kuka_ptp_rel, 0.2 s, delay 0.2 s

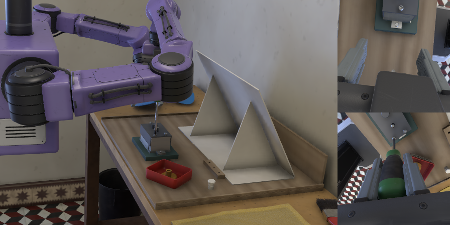R joints 96 7 103 89 -36 -131 -118, 420 69 1045, 0 1 -100, 93 -36 0, 30. L joints 109 80 66 115 -35 -79 -42, 435 245 939, -1 -57 -82, -100 2 0, 78. Torso joints 713. Base. Camera 30 -1315 1486, 28 90 -34, 96 -27 7

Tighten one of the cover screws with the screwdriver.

R: PTP_REL {A1 4.85, A2 0.66, A3 -5.10, A4 0.71, A5 0.68, A6 7.02, A7 19.90}
R: GRIP(0.0)
L: PTP_REL {A1 -0.11, A2 0.04, A3 -0.06, A4 -0.01, A5 -0.10, A6 0.14, A7 -0.18}
SET_torso({t1 1.1})
